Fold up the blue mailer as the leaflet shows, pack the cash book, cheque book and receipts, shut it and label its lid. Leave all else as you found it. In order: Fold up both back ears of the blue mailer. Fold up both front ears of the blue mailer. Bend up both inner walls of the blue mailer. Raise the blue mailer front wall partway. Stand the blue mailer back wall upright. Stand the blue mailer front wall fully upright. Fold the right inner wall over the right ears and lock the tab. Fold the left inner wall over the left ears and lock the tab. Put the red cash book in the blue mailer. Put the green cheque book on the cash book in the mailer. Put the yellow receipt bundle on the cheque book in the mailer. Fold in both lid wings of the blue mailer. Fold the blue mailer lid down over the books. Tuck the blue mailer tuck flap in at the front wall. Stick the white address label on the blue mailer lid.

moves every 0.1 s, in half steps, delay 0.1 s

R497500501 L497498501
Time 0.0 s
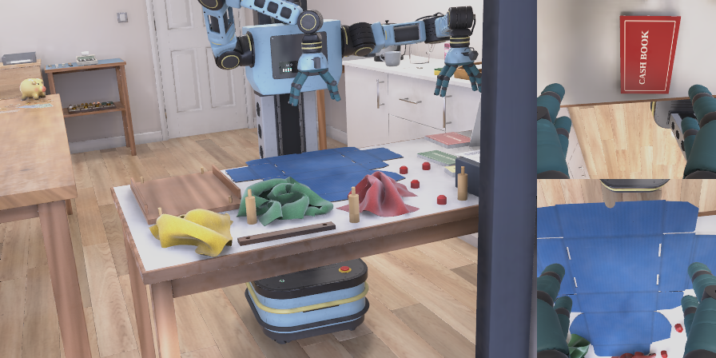C516 R529574715500600500597500525112t519434631i519566631m481566631r481434631e461492738 L645581747500600500403500475112t519566631i519434631m481434631r481566631e646539822

B496497495
B488489485
R494498504 B480481475
B478480473
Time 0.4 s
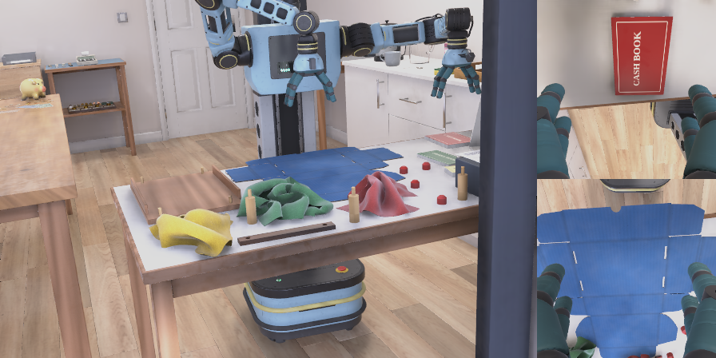C516 R524575717499600500598501522112t519434631i519566631m481566631r481434631e457492740 L640582745499600500402499478112t519566631i519434631m481434631r481566631e643539821

B485486481
hold
hold
hold
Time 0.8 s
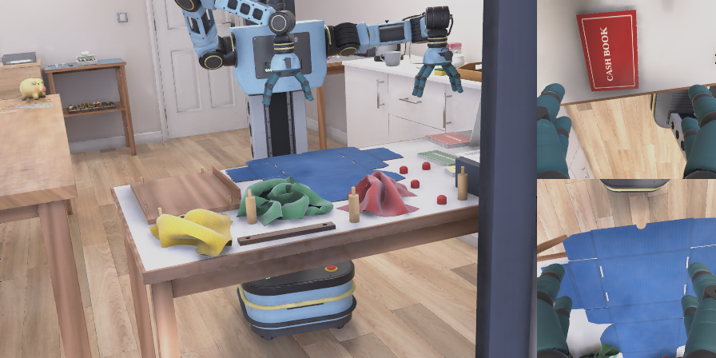C516 R511574721500600500599500517112t519434631i519566631m481566631r481434631e445492749 L628580744500600500401500483112t519566631i519434631m481434631r481566631e636539819

hold
hold
hold
hold
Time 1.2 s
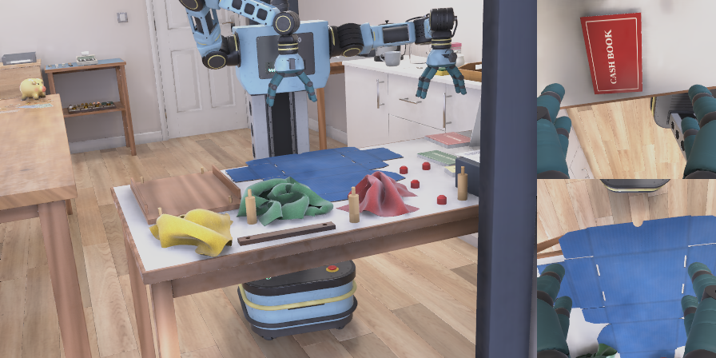C516 R512574721500600500598500517112t519434631i519566631m481566631r481434631e446492748 L630581744500600500401500483112t519566631i519434631m481434631r481566631e636539819

hold
hold
hold
hold
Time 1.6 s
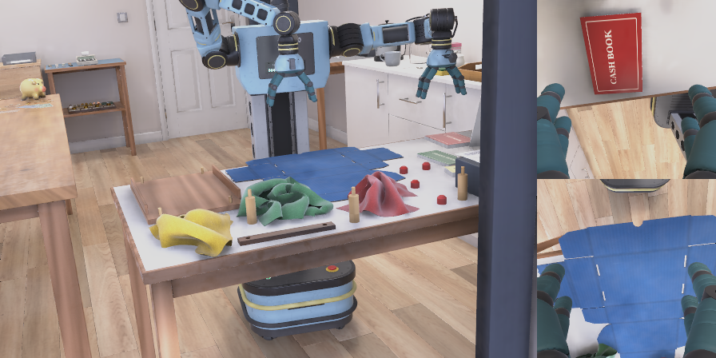C516 R512574720500600500598500517112t519434631i519566631m481566631r481434631e446492748 L630581743500600500401500483112t519566631i519434631m481434631r481566631e636539819

L498498499498502499500
L499504488493510497500
L499510471482524491500
L496514447468546483500
